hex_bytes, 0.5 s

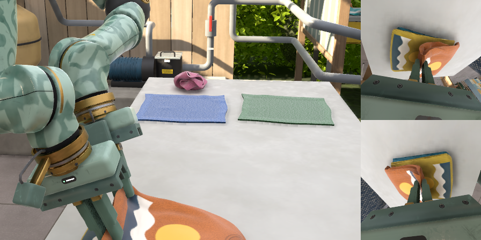R -94 355 562, 36 93 10, -93 35 10, 7. L -89 352 675, 33 89 -31, 94 -33 5, 7. Base. Camera 1269, 0 33 94, 100 0 0

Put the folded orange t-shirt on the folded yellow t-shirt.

8249D688B8BC803800F0485E62F8807457F9802F5F800800800
